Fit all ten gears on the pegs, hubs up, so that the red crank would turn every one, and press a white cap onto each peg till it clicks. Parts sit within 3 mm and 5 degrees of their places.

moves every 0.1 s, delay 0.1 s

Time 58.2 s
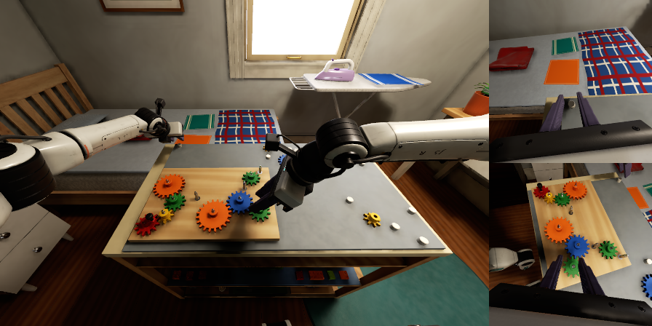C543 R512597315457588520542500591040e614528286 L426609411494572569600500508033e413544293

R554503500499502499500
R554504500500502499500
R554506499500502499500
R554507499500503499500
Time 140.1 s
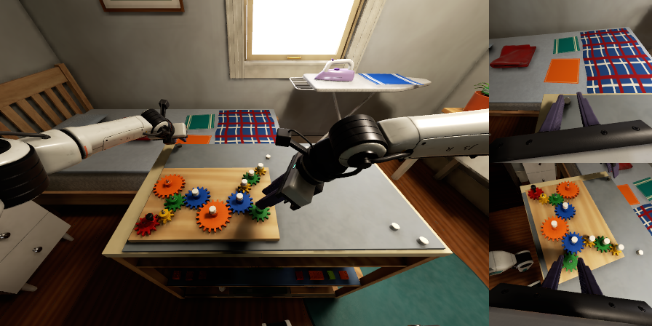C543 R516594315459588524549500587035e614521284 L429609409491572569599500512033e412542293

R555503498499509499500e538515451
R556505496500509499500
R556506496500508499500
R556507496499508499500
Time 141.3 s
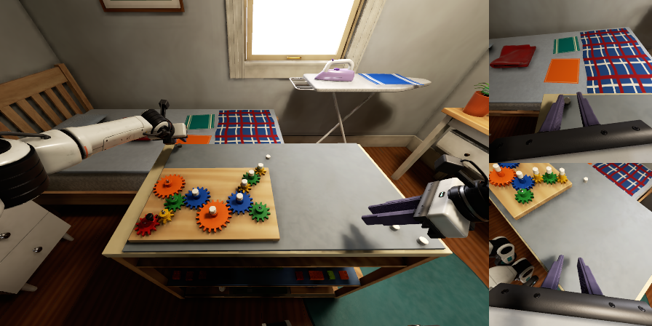C543 R589603306470588537578500562035e634550212 L429609409491572569599500512033e412542293

R555509489499508499500e489509472
R554508488500508499500e489507477
R552508488500508499500e490506481
R543507489500507500500e492506487
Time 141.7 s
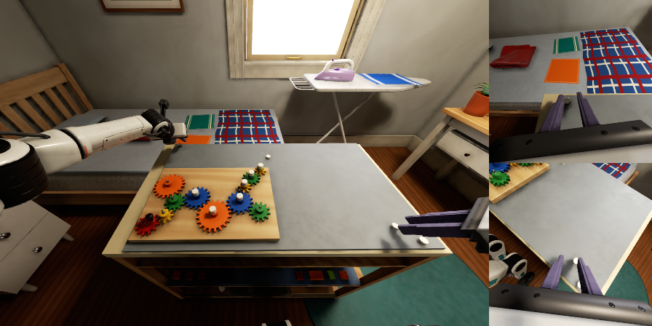C543 R613607300476588540585500552035e629554199 L429609409491572569599500512033e412542293

R532506492500505500500
R519505496500503499500
R509503498500502499500
R503502499
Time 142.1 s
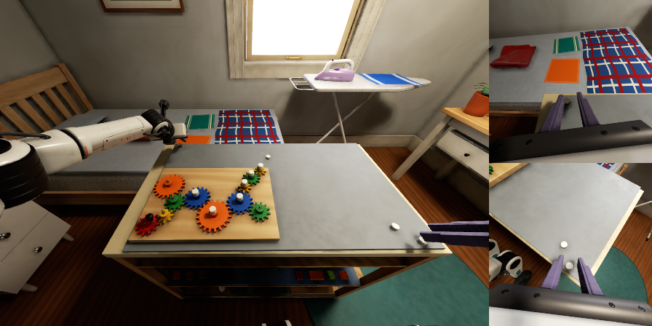C543 R625609297478588542588500547035e626556195 L429609409491572569599500512033e412542293

hold
hold
hold
R499511500499500500500
R498521499
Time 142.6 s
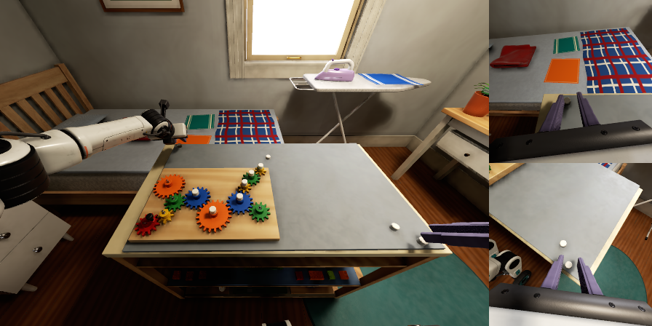C543 R625609297479588542589500546035e626556194 L429609409491572569599500512033e412542293

R499520499e499503500
R499513500e499504500
R500506500e499503500
hold
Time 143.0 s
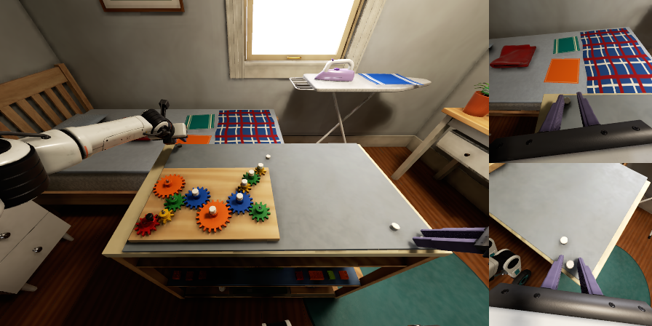C543 R624617296478588541589500546035e626556195 L429609409491572569599500512033e412542293

hold
R500500500500500500465
hold
hold
hold
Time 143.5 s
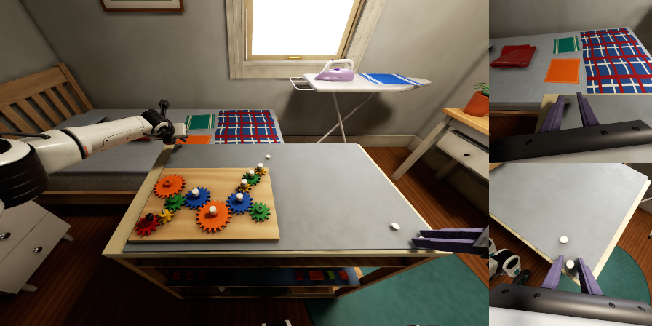C543 R625618296478588541589500546035e626557195 L429609409491572569599500512033e412542293

hold
hold
R499498500 L501500500
R493490501500499500500 L506500499500501501500
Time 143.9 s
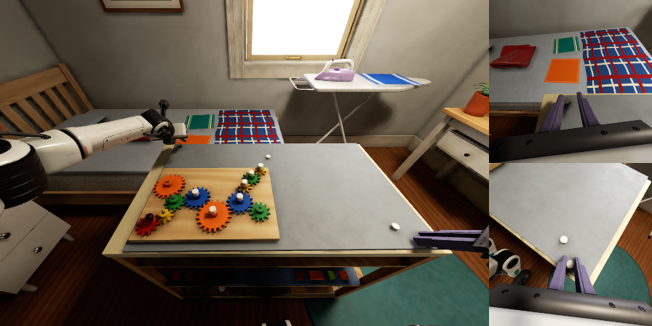C543 R625618296478588541589500546019e626557195 L429609409491572569599500512033e412542293

R485482503500498500500 L514500497500503501500
R473481505500496500500 L527500495500506500500
R461482507500494500500e505498508 L538500493500508500500
R453484508500493500500e507498514 L547500492500510500500
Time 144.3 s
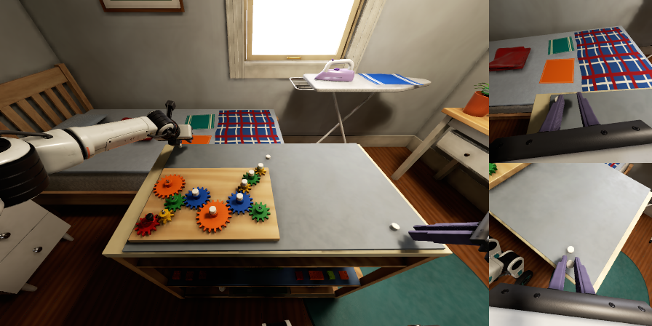C543 R618611298477588541587500549019e627555195 L435609407494572569600501508033e412541293

R449486509500493501500e509496519 L551500491500511500500
R446488509500493501500e511493524 L553501490500511500500
R446489509500492501500e512490531 L553501490500511500500
R447491508500492501500e512488534 L552500490499511500500
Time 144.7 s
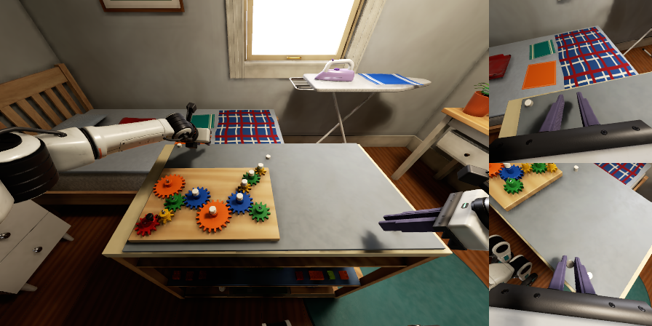C543 R593604303473589538581500559019e631553204 L460609402506572569599501490033e416540294

R447492508500492501500e511486540 L553500490499511499500
R447493509500492501500e510481547 L553500490500511499500
R447494509500492500500e507479553 L553501490500511500500
R446496509500492500500 L553501490500511500500
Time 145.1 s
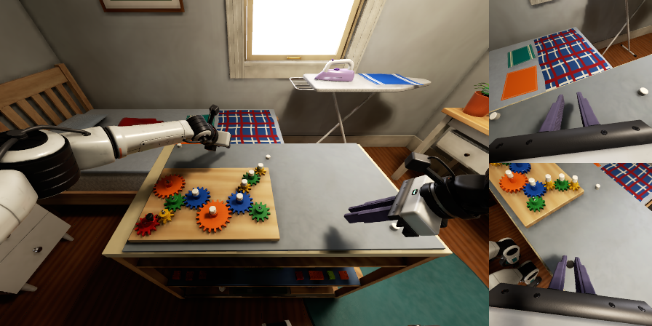C543 R570601307469589533573500568019e636546222 L483609397518572567596500473033e423540296

R447497509501492501500 L552500490500511500500
R447498508501492501500 L552500490500512500500
R447499509500493501500 L552500490500512500500
R446499510500493501500 L552500490500511499500
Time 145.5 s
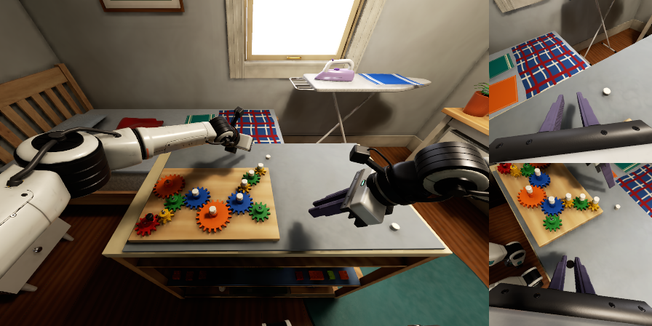C543 R546600311465589530565500576019e635534249 L506609392529572562590501457033e434542298

R446500509500492501500e468479558 L550500491500510499500
R448501509501492501500e463482552 L542500492500508500500
R450501510501493501500e463486545 L531500494500507500500
R457501508501494501500e467492535 L518500497
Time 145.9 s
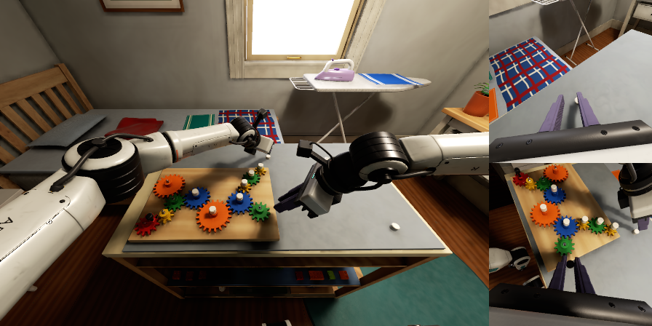C543 R523601315462589525555500583019e621524276 L526610388538573557583500445033e447545297

R467502506500495501500e473497525 L507499499501502500500
R481502504 L503499499
R492501503 L500500500
hold
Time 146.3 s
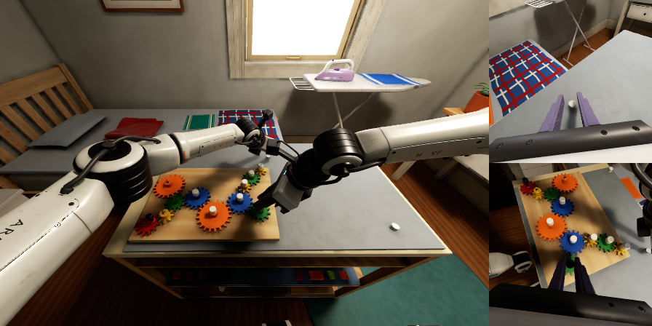C543 R511602317460589523551500586019e609521288 L530610387540572557581501442033e451546297

hold
hold
R501502500501499500500 L500510500500499499500
R501504500 L500520500
R500506500501500501500 L500519500
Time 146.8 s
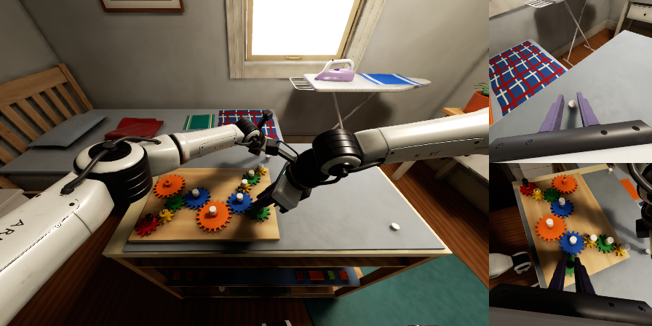C543 R511602318460589523550500587019e609522289 L530611387540572557582500443033e451547297

R500507500 L500511500500500500467
R500508500 L500505499
R501510500
R501509500 L500500500
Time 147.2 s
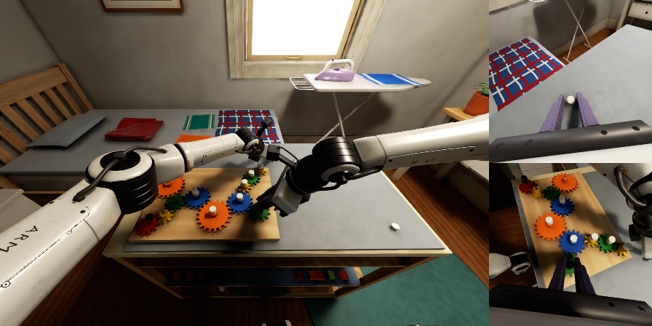C543 R511605318459588524550500587019e609524289 L530617387540572557582500443020e452550296

R501509500
R501504500
R501498500
R501497499
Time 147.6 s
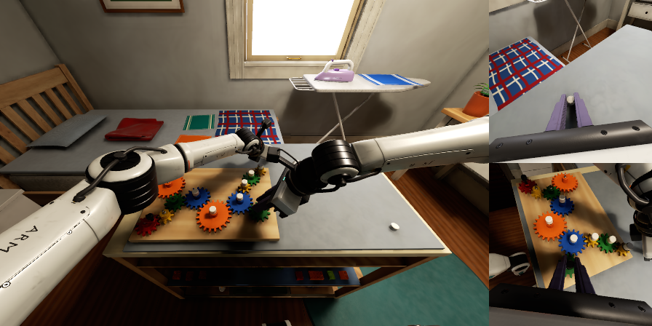C543 R511605318458588525550500587019e610525289 L530617387540572557582500443019e453550296

hold
hold
R501497500500500500511
hold
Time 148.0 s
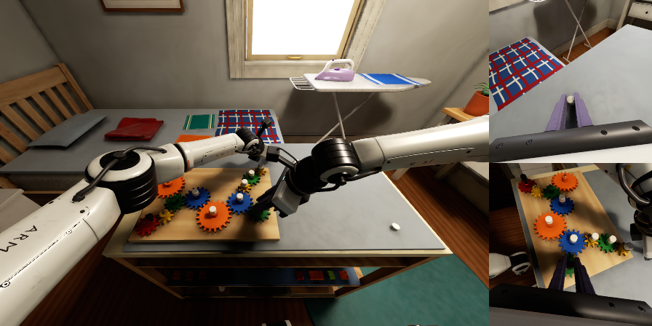C543 R511605318459588524550500587019e609524289 L530617387540572557582500443019e452550296

hold
hold
hold
R500500500
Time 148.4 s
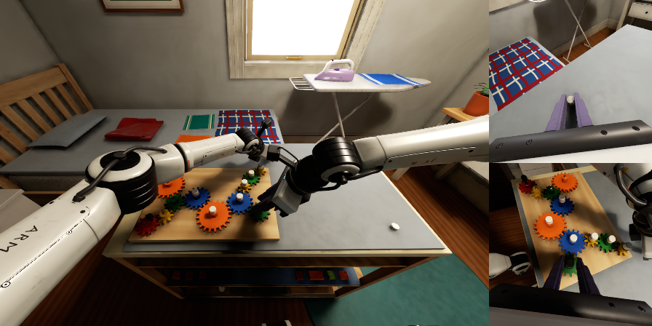C543 R511605318459588524550500586030e610524289 L530617387540572557582500443019e452550296

R503493500 L498495498
R509482499500501499500 L493485494500501500500
R520477498500503499500e518489481 L484479487500502500500
R533480497499505500500e530495469 L475480478499502500500
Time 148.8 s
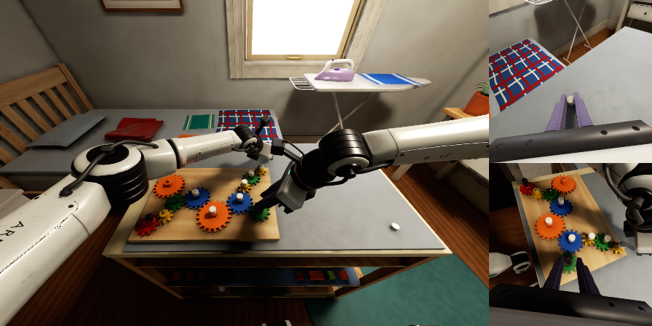C543 R514599317460588525551499586030e611522287 L527613385540572557581500442019e449548297

R543485496499506500500e537505460 L468482471499503500500
R549490495500507500500e537512453 L463484467499504500500
R552495496500507500505e533516449 L460486465499504500500
R553499496500507499500 L460488465499504500500
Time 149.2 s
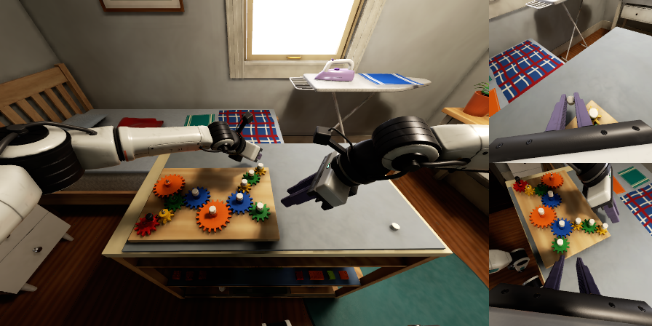C543 R533593315461588529559500580030e626524269 L512605373543572555579500439019e426539297

R553503495499507499500 L461490465499504500500
R553506495499507499500 L461491465499504500500e453489477
R554508496500507499500 L460493465499504500500e455487473
R554510496500507499500 L460494465499504500500
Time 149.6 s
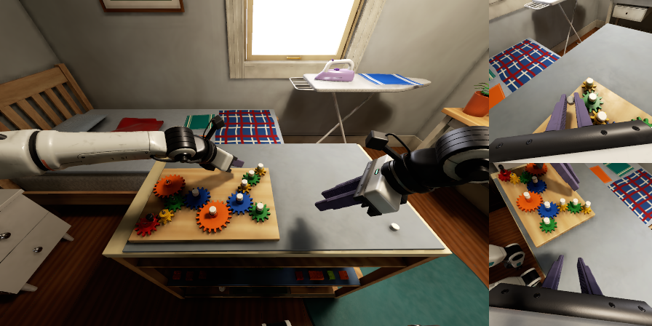C543 R556595313465588532567500574035e636535245 L495600358546571553575500434019e403534289

R554512496499508499500 L461496465499504500500
R554513496499508499500 L461497465499504500500
R554515496500507499500e494519460 L460499465499504500500
R553515496500507499500e492518466 L460500465499504500500
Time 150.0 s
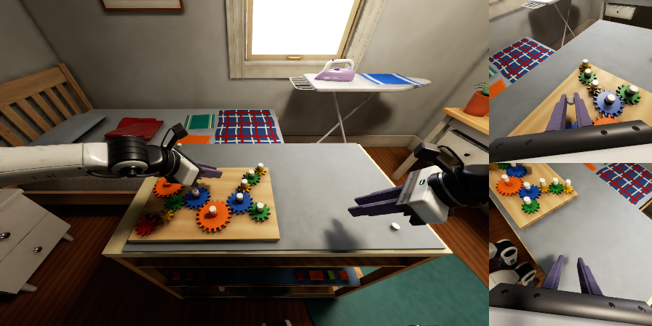C543 R580599310468588536575500566035e637546222 L477598343549571550572500430019e384531274

R553514496500507499500e492513471 L461501465499504500500
R553514496500507499500e492510476 L460502466500503501500
R547513496499507499500e494507483 L460503466500503501500
R537512497499506499500 L461504466499504500500
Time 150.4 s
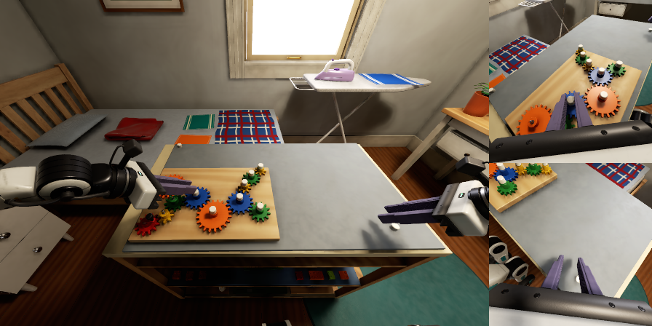C543 R603606308472588539581500558035e633553209 L459598328551571548568500427019e369532253

R525510498500504499500 L465505469499504500500
R513507499 L472505475500503500500
R505505500 L481505483499502500500
L490505492
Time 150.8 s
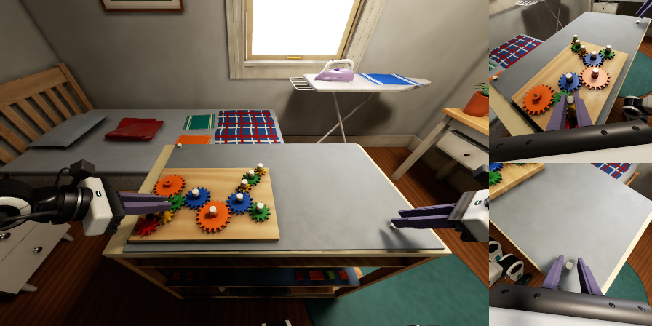C543 R612610307474588540584500554035e631554205 L445600316553571545565500424019e363536231

L496503498
R500501500
L499500500
R500500500
hold
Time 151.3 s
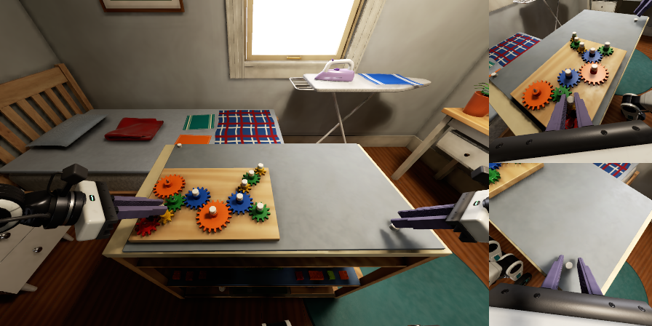C543 R612610307475588540584500554035e631554205 L444601315554572544564499423019e362536227

R500505499 L500501500
R499515498499501500500 L499503500501500501500
R500519499e499504499 L499505500
R500515500e499505500 L500507500
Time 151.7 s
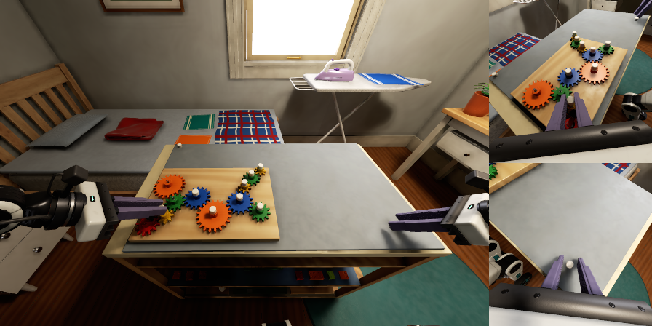C543 R612614307475589539584500554035e631553205 L443602315553572545564500423019e362536227

R500508500e500501500 L500507500
R500503500
hold
R500500500
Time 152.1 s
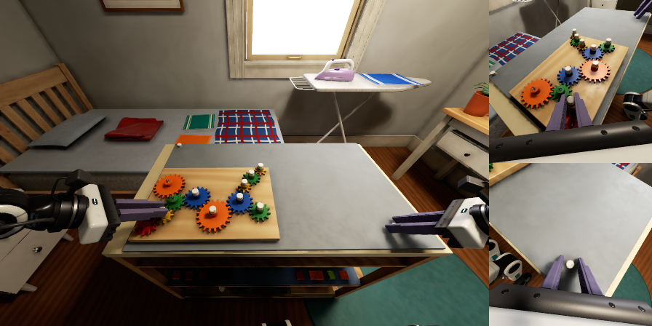C543 R612617307475588539585500553035e631554205 L443604315553572545564500423019e362537227

hold
L500502500
L500506500
L500508500
L500511500
L500508500
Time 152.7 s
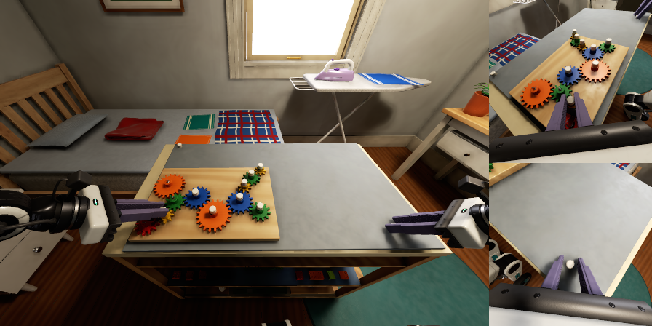C543 R612617307475588540585500553035e631554205 L443604315553571546564501424019e362537228

L500502500
L500499499
L500498500
hold
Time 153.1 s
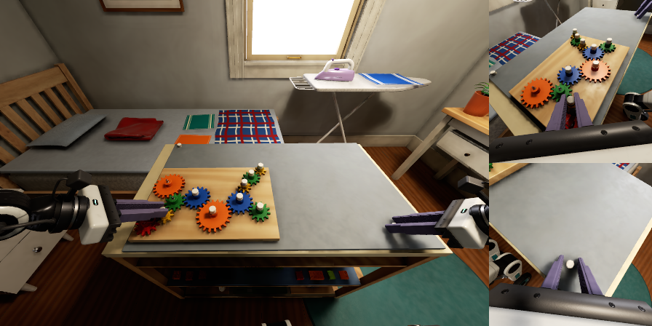C543 R612617307475588539585500553035e631554205 L443604315553572545565500424019e362537227

hold
hold
R500500500500500500465 L500498500500501500511
hold
hold
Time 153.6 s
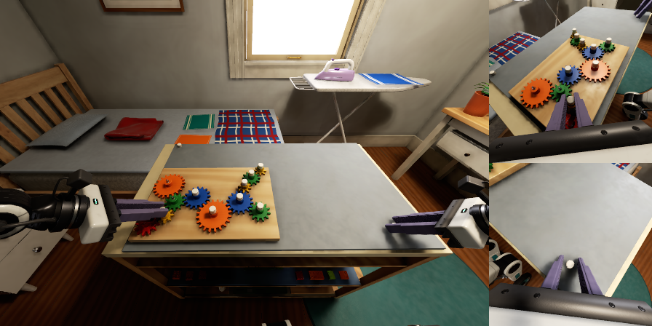C543 R612617307475588539585500553034e631554205 L443604315553572545564500423019e362537228

L500499499500500500500
L500501499
hold
R499498500 L499497499
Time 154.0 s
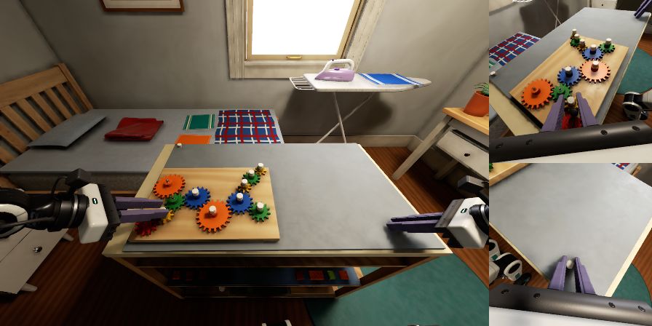C543 R612617307475588539585500553018e631554205 L443603315553572545564501423030e362537228

R498495500 L498490500500499500500
R492494501 L494484501499496501500
R483495502500499500500 L487481501498492502500
R473496503500497500500 L480480502497488502500
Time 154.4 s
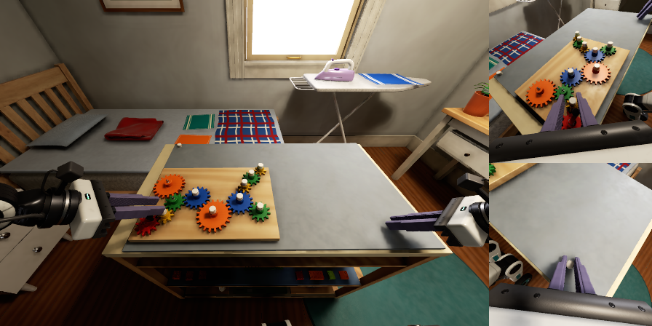C543 R609615307475588539584500553018e631554205 L441598315550573546567501426030e362537226

R463498503500496500500e504497513 L473481503497485503500
R455500505500495500500e506496519 L470483502496484503500
R450500506500495501500 L469485503495483503500
R448498505500495501500e509482532 L469488504495482503500
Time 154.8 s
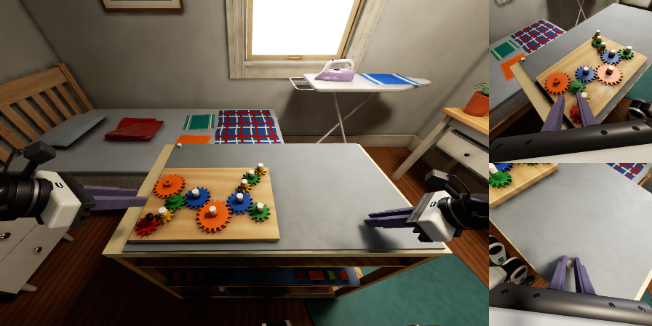C543 R592615310473589538581500559018e634552211 L429590317536577552582500443030e362537220

R448495505500495500500e508479539 L469491503495482503500
R448492505500495500500e506477545 L468493503495482502500
R448489505500495501500 L468495503495482502500
R448487505500495501500 L469496503495483502500
